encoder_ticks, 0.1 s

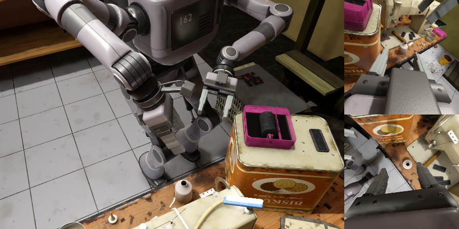R joints -21 133 7 90 -29 54 -52, 492 -400 1013, 33 29 -90, 74 -67 5, 69. L joints 86 0 -97 92 -163 33 -99, 454 -226 953, 48 -82 -30, -85 -52 9, 63. Torso joints 299. Camera 816 -703 1530, -53 47 -71, 67 75 -1
1812,3562,2124,3066,1716,2668,1453,69,3023,2049,941,3093,190,2427,923,63,299

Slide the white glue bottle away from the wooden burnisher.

1807,3569,2102,3076,1732,2599,1533,69,2826,2040,1098,3048,185,2399,647,63,299
